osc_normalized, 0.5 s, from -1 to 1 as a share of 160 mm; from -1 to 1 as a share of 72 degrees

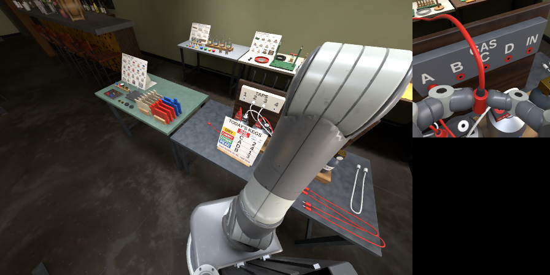R 419 -526 1172, 38 -81 -45, -92 -36 -14, 11, tips 0 -19 157, 30 108 170, 0 15 159, -30 100 174. Base. Camera 13 143 1668, 62 -12 -77, -19 -98 0

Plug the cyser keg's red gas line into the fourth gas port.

[-0.045, -0.375, -0.564, -0.133, 0.067, -0.091, 1.00, 0.000, 0.000, 0.000, 0.000, 0.000, 0.000, 0.000, 0.000, 0.000, 0.000, 0.000, 0.000, 0.000, 0.000, 0.000]
